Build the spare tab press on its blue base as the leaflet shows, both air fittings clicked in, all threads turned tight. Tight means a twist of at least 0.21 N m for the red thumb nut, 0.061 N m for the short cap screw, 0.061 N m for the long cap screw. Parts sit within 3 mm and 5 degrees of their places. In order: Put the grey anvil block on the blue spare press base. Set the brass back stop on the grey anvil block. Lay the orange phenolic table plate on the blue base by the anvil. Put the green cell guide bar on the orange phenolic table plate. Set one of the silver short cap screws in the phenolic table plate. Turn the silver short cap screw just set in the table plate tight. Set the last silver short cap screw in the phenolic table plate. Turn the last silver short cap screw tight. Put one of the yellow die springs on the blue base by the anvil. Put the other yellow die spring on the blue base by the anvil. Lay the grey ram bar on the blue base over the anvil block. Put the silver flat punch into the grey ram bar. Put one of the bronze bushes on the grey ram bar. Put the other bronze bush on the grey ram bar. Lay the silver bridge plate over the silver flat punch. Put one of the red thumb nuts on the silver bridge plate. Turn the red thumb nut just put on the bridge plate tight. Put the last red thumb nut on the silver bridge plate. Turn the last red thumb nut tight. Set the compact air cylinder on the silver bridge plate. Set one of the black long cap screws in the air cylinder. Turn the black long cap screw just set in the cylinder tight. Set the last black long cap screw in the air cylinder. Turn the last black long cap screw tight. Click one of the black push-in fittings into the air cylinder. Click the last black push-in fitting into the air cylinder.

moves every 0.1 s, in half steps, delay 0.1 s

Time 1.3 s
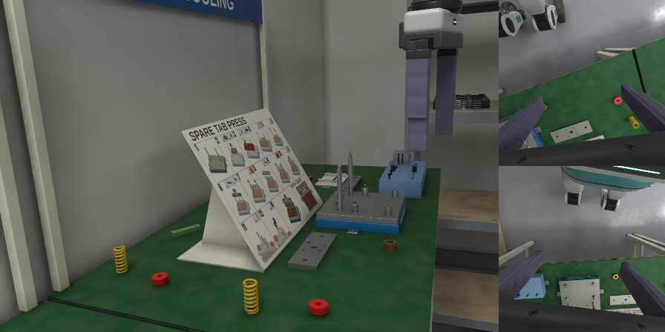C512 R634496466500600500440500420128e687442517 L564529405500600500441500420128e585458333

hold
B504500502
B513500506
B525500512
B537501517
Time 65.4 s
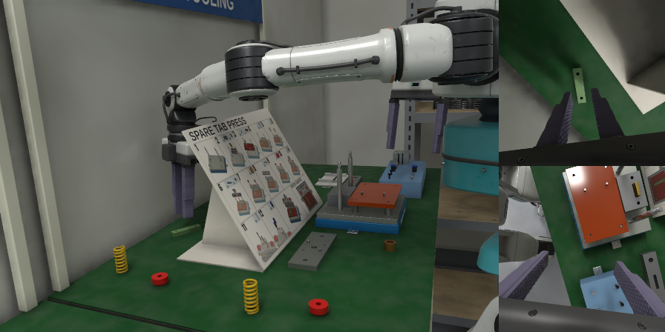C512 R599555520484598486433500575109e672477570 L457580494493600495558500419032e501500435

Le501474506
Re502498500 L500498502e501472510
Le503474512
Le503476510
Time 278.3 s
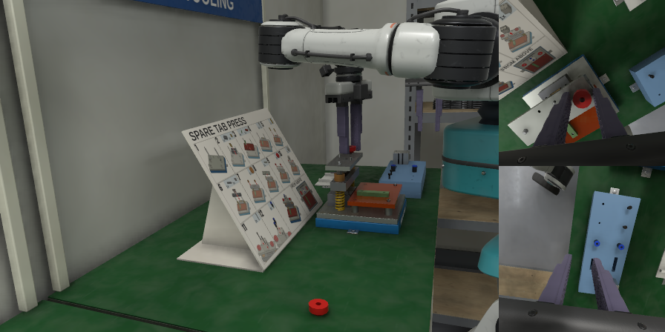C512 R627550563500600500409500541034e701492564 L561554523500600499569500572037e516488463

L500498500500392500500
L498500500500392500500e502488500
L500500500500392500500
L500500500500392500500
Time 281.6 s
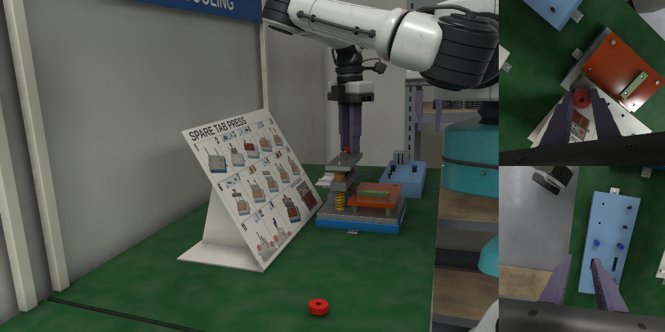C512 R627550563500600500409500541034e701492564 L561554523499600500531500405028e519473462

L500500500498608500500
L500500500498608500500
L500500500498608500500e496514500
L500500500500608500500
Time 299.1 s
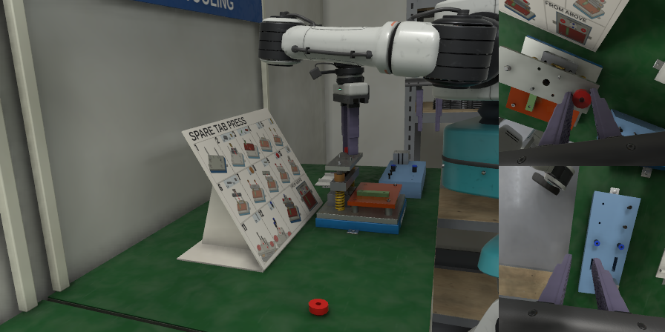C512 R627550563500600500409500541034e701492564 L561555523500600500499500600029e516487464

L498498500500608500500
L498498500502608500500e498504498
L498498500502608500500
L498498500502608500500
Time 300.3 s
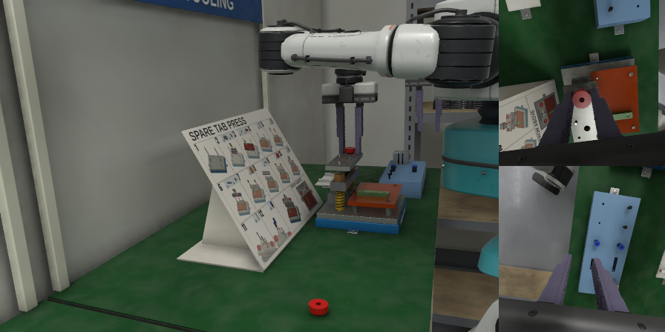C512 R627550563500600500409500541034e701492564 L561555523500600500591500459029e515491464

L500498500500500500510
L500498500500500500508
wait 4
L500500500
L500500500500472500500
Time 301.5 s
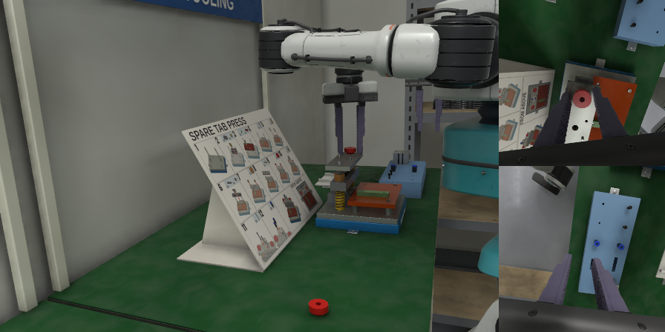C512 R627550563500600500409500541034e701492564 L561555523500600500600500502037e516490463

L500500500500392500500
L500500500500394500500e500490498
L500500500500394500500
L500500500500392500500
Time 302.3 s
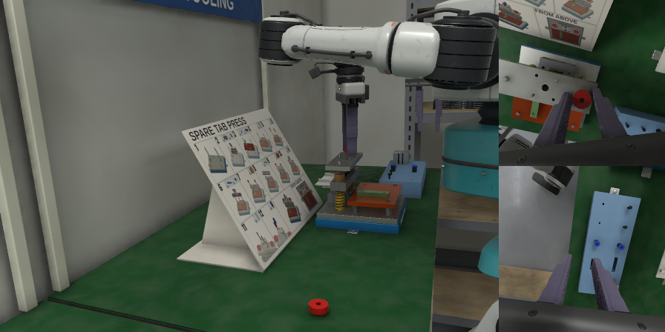C512 R627550563500600500409500541034e701492564 L561555523499600500492500600037e516487463

L500500500500392500500
L500500500500392498500
L500500500500394498500e502486498
L500500498500394500500
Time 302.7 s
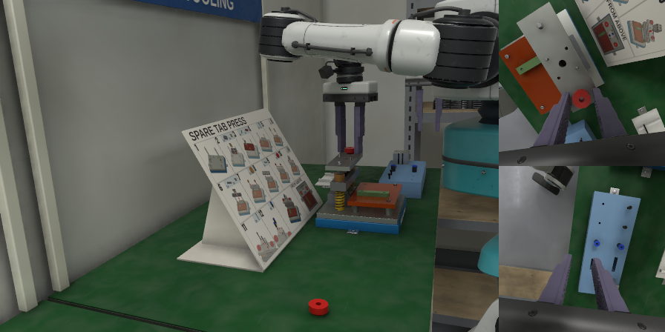C512 R627550563500600500409500541034e701491564 L561555523500600500422500563037e516485463

L502498500500392500500
L502500500500392500500
L500500500500392500500e502486498
L500500500500394498500
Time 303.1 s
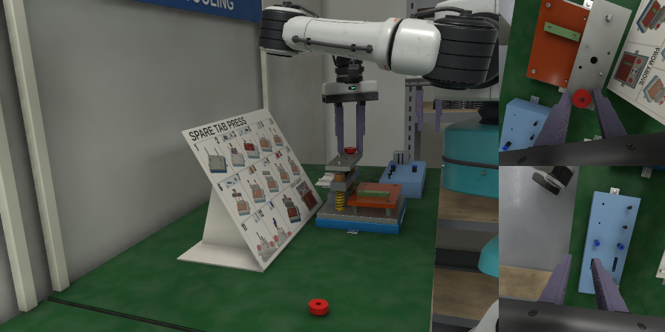C512 R627550563500600500409500541034e701492564 L561555523500600500401500486037e517482463

L500500500500394498500e502484496
L498500500500420500500
L500498500500464500500
hold
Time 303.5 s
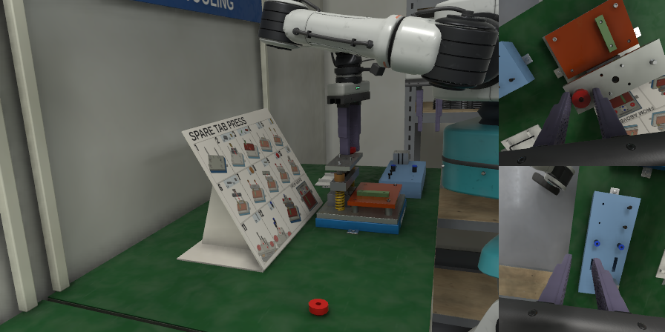C512 R627550563500600500409500541034e701492564 L561555523500600500435500424037e517479463

hold
L500500500500502500463
hold
hold
hold
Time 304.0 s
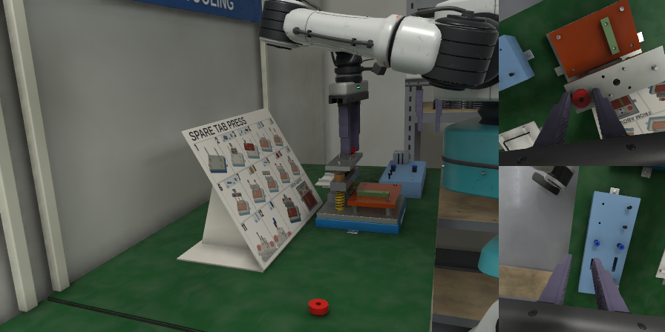C512 R627550563500600500409500541034e701492564 L561555523500600500438500422033e517479463

hold
hold
L500502500500508500500
L500502500500546500500
L500502500500582500500
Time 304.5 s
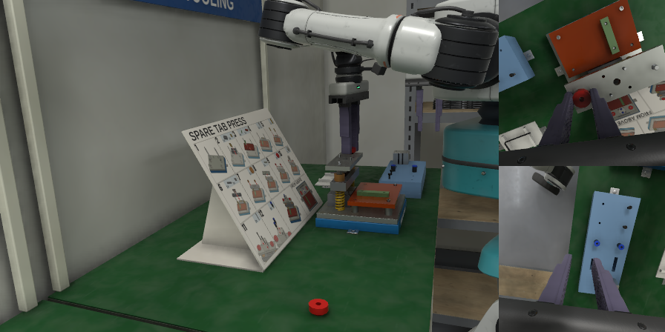C512 R627550563500600500409500541034e701492564 L561555523500600500436500423028e517479463

L500502500500598500500e496510498
L500502500500600500500
L500502500500600500500
L500502500500600500500
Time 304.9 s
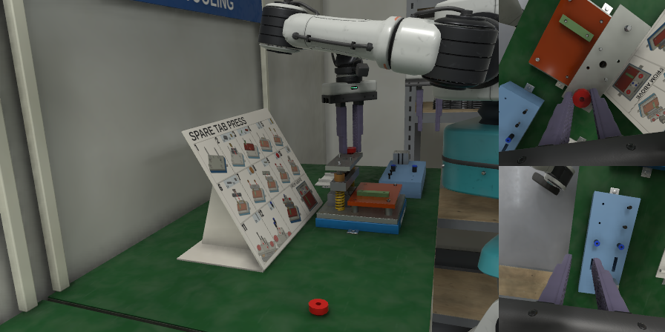C512 R627550563500600500409500541034e701492564 L561555523500600500402500481028e517482463

L500502500500600500500e498508500
L500502500500600500500
L500502500500600500500
L500502500500590500500
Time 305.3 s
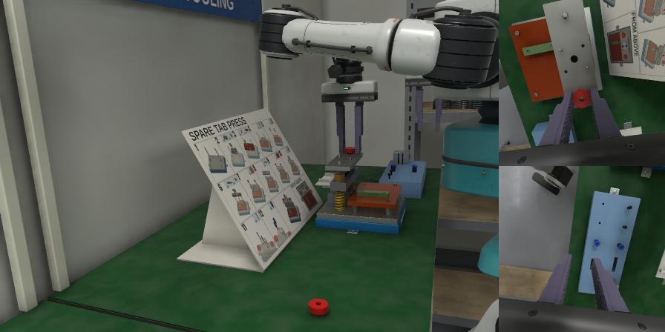C512 R627550563500600500409500541034e701491564 L561555523500600500415500553028e516484463

L500502500500552500500
L500502500500518500500
hold
hold
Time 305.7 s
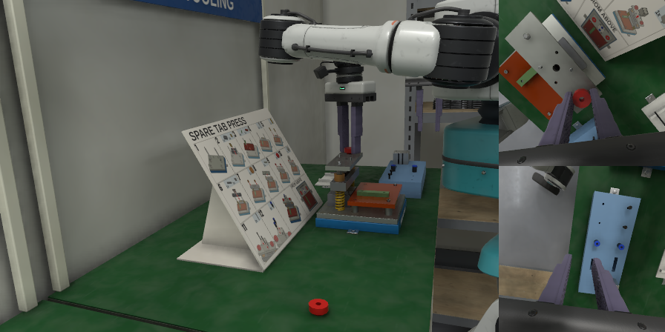C512 R627550563500600500409500541034e702491564 L561555523500600499445501584028e516486464

L500502500502514500500e500494498
L500502500502528500500
L500502500500534500500
L500502500500536500500
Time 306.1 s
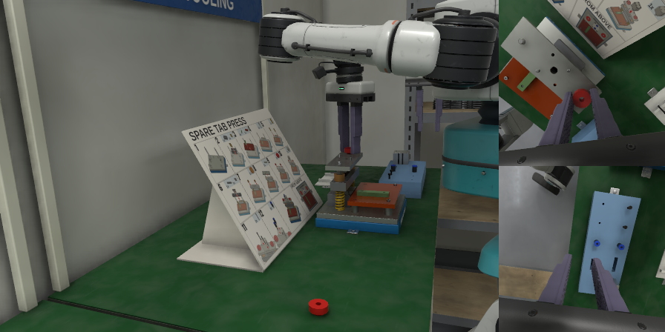C512 R627550563500600500409500541034e702492564 L561555523500600500455500589028e516486463

L500502500500536500500
L500502500500534500500
L500502500500526500500
L500502500500518500500
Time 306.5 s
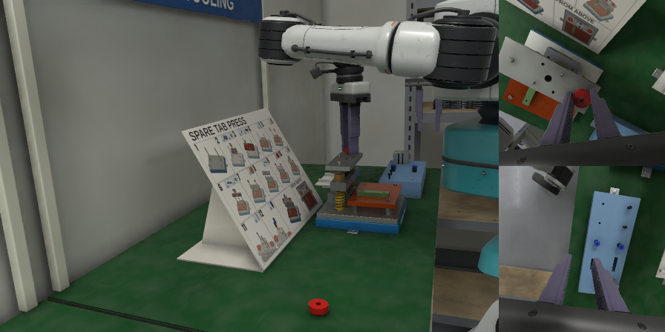C512 R627550563500600500409500541034e701492564 L561555523500600500480500598027e516487463

L500502500500512500500
L500502500500512500500
L500502500500512500500
L500502500500512500500
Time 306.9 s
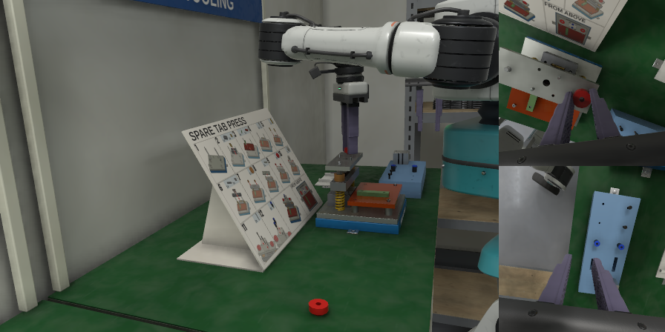C512 R627550563500600500409500541034e701492564 L561555523500600500491500600027e516487463

L500502500500512500500
L500502500500514500500
L500502500500514500500
L500502500500512500500
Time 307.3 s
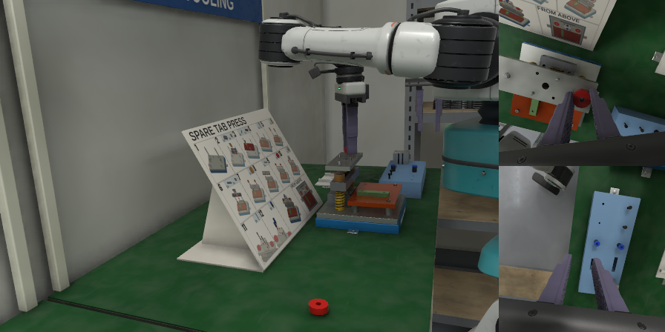C512 R627550563500600500409500541034e701492564 L561555523500600500500500600027e516488463

L500502500500512500500
L500502500500514500500
L500500500500498500500
hold
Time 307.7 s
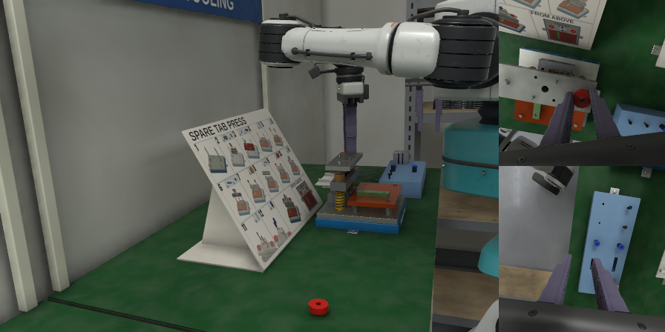C512 R627550563500600500409500541034e701492564 L561555523500600500509500600027e516488464

hold
hold
hold
L500500500500498500512
hold
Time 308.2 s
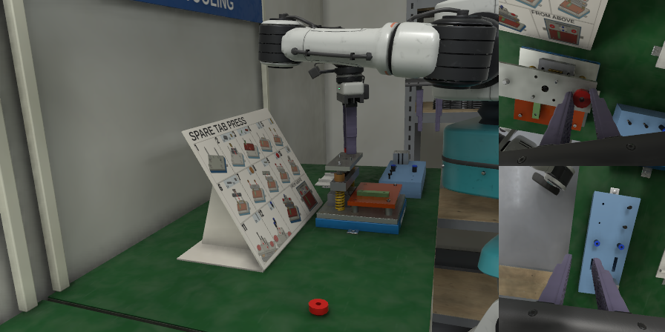C512 R627550563500600500409500541034e701492564 L561555523500600500507500600027e516488464

hold
hold
L500498500
L500486500
L500474500
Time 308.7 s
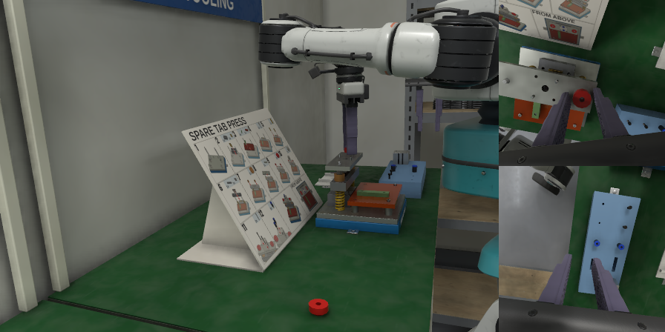C512 R627550563500600500409500541034e701492564 L561555523500600500506500600039e516488464

L500472500
L500474500
hold
L500496500
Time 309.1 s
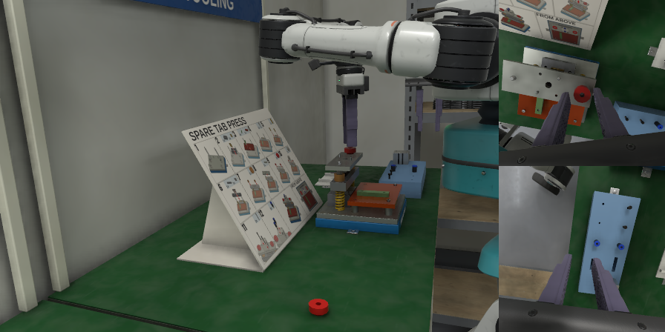C512 R627550563500600500409500541034e701492564 L561549523500600500506500600039e516485463

hold
hold
L500486500
L500470500
L500464500
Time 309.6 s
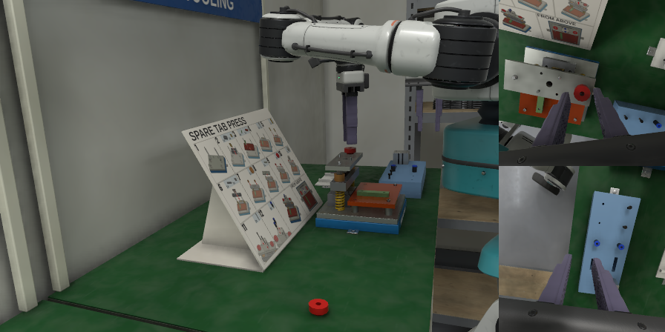C512 R627550563500600500409500541034e701492564 L561547523500600500506500600039e516485463

L500468500
L500480500
hold
hold
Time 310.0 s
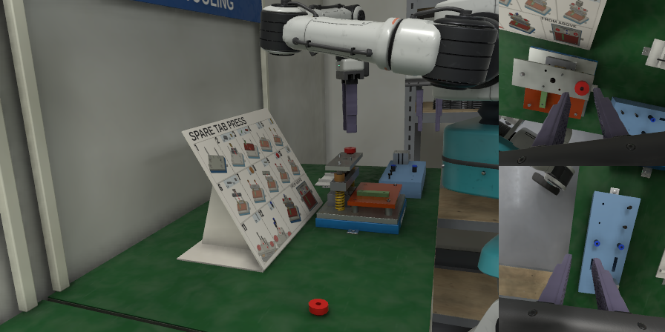C512 R627550563500600500409500541034e701492564 L561541523500600500506500600039e517482463

hold
B498500505
B494500519
B488500537
R498498498 B483499550
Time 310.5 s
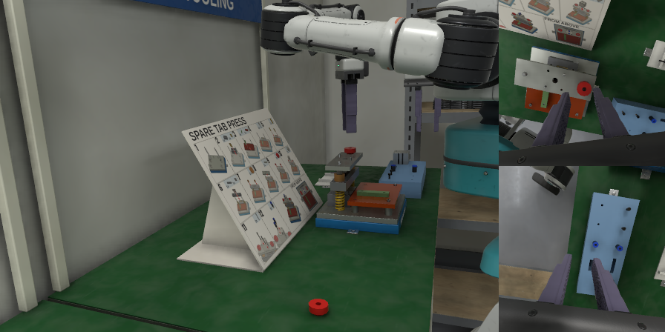C512 R625550562500600500408500539034e699492564 L560541521500600500503500600039e517482460

L498500496 B481499554
L500500498 B483499550
B488500537
L500500502 B494500518
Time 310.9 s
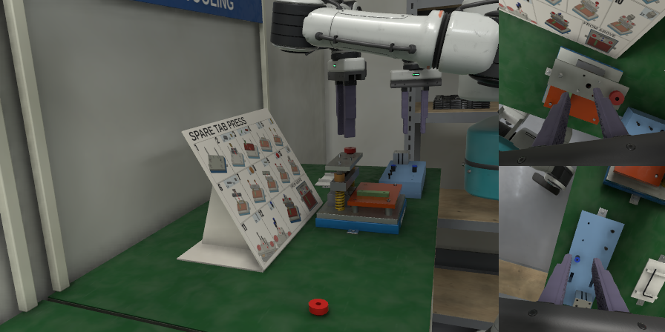C512 R612550554500600500403500524034e685492569 L555541504500600500488500599039e522482437

R500502502
R502502502 L500500504
hold
L500500500
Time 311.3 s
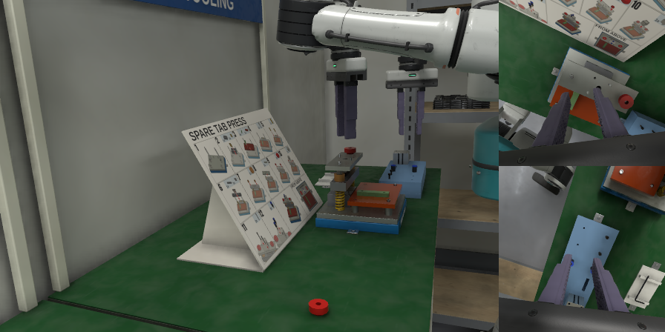C512 R610550553500600500402500521034e683492569 L554541501500600500485500599039e523482432

hold
hold
L494506485500490500506
L488514465500478500500
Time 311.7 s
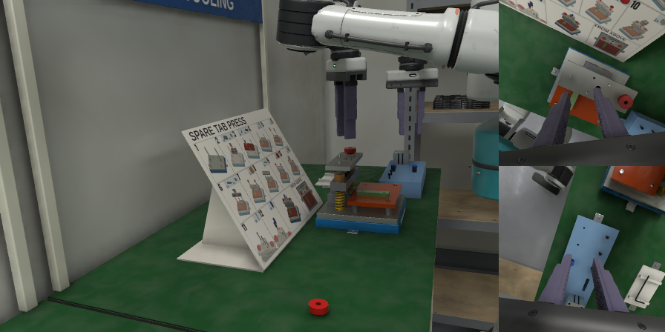C512 R610550553500600500402500521034e683492569 L554541500500600500484500599039e523482433

L478526436500460500500
L471536413500444500500
L466542399500436500500e468516399
L465544393500434498500e475518388
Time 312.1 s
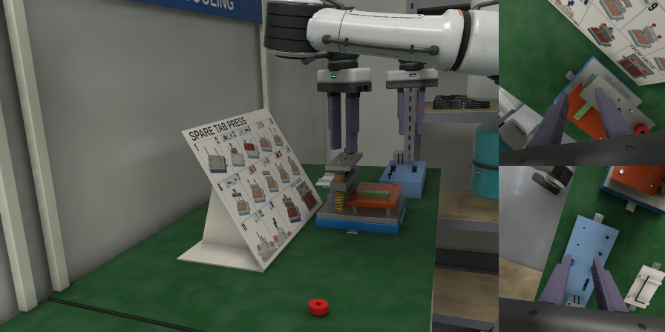C512 R610550553500600500402500521034e683492569 L549547485500600501452499588045e517484420

L465544391498432498500e484518387
L465544391498432498500
L463544394498432500500
L465544391498432500500
